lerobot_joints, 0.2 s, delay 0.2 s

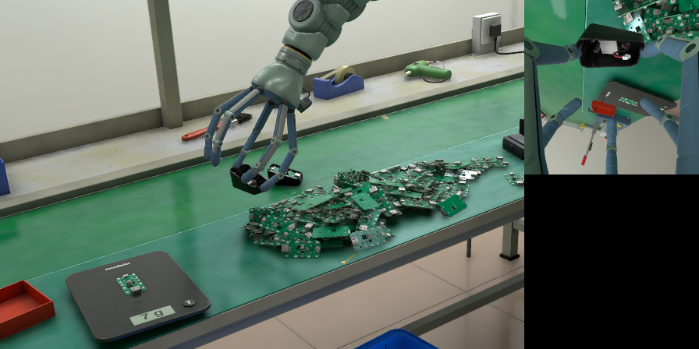R joints -24 20 -5 14 47 16 -130, 541 504 123, 9 62 -78, -76 55 34, 94, tips 0 -65 191, 62 -20 191, 28 38 191, -28 38 191, -46 -15 191. Torso joints 48. Camera -466 1131 549, 77 -53 -35, -58 -81 -8
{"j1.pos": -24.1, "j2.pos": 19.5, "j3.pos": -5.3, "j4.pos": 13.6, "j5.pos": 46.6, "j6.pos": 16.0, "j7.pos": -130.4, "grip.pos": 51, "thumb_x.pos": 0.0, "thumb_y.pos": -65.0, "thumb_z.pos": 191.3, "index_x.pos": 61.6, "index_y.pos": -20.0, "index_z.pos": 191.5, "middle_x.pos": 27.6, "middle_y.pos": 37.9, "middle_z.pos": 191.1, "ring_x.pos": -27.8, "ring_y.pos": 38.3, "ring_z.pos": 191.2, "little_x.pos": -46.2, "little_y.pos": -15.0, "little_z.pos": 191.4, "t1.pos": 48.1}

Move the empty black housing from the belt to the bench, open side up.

{"j1.pos": -28.1, "j2.pos": 21.6, "j3.pos": -9.5, "j4.pos": 10.2, "j5.pos": 36.6, "j6.pos": 14.4, "j7.pos": -104.5, "grip.pos": 55, "thumb_x.pos": 0.0, "thumb_y.pos": -59.1, "thumb_z.pos": 191.2, "index_x.pos": 53.0, "index_y.pos": -17.1, "index_z.pos": 191.6, "middle_x.pos": 32.0, "middle_y.pos": 43.5, "middle_z.pos": 191.1, "ring_x.pos": -32.2, "ring_y.pos": 44.2, "ring_z.pos": 191.2, "little_x.pos": -53.8, "little_y.pos": -17.8, "little_z.pos": 191.4, "t1.pos": 48.1}
